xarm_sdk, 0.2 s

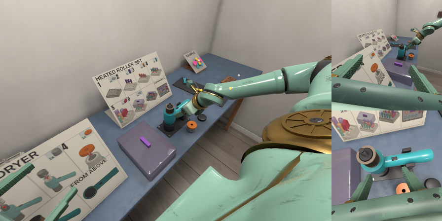R 416 -414 142, 58 10 -81, 17 -99 0, 70. L 349 83 291, 51 -85 -13, -85 -48 -23, 110. Base. Camera 99 -52 625, 54 -45 -71, -64 -77 0
right.set_servo_cartesian([415.9, -413.8, 142.3, 179.7, -36.2, 9.8])
right.set_gripper_position(542)
left.set_servo_cartesian([349.2, 82.7, 290.7, -120.7, -74.8, -119.1])
left.set_gripper_position(850)
base.move(0.0, 0.0, 0.0)

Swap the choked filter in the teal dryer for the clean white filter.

right.set_servo_cartesian([434.9, -392.8, 180.8, 179.8, -37.1, 8.3])
left.set_servo_cartesian([349.2, 82.8, 290.8, -120.8, -74.8, -119.1])
